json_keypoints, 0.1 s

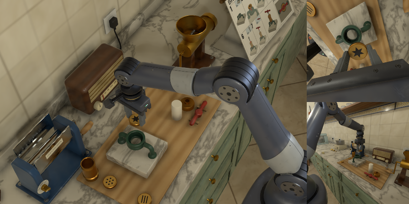R 593 65 181, -1 0 -100, 100 -9 -1, 48. Base. Camera 15 715 1296, 39 -51 -77, -83 -56 -5
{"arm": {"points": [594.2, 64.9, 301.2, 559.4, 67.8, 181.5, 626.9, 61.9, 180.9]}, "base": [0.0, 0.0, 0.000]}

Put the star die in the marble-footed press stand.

{"arm": {"points": [586.6, 86.7, 308.3, 556.4, 87.3, 188.6, 614.4, 86.9, 188.0]}, "base": [0.1, 0.1, 0.001]}
